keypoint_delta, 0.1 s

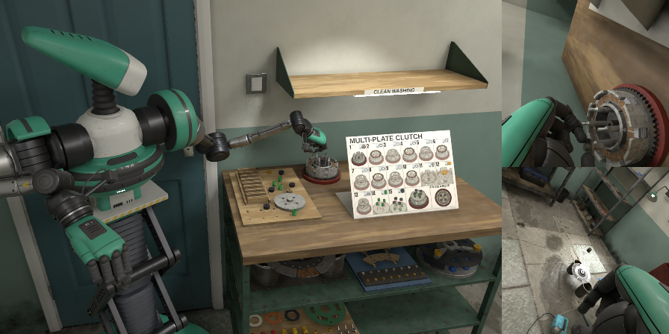R -253 523 567, 10 99 -9, 80 -14 -58, 5, tips 15 32 125, 16 61 126, 7 43 74, -10 40 66, -21 39 59. L 261 670 1500, -10 84 53, -99 -2 -15, 6, tips 18 -32 106, 18 -61 108, 6 -44 67, -10 -42 59, -22 -41 54. Base. Camera 801, 0 44 90, 100 0 0

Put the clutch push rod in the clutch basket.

R501500500496501502503500497t500500500i501500500m500500500r500500500l500500500 L530503528520501505509500500t499499499i501505498m500500498r500499498l500500498 B500500500
